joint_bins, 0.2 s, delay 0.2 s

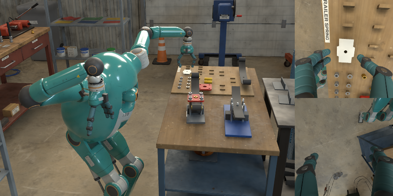R joints 127 133 -70 122 119 -113 -67, 269 -459 232, 0 0 -100, 0 100 0, 126, tips 0 -75 146, 12 74 147, -12 74 147. L joints 120 139 -108 77 -77 86 -23, 192 742 72, -2 0 -100, 96 28 -2, 67, tips 0 43 146, 12 -41 147, -12 -42 147. Torso joints 381. Base. Camera 990 -1467 886, -41 81 -41, 90 43 -4

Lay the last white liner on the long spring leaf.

128 128 128 128 128 128 128 255 128 128 128 128 128 128 128 128 128 135 127 118 130 124 123 131 135 128 128 128 128 128 128 128 128 128 128 128 128 128
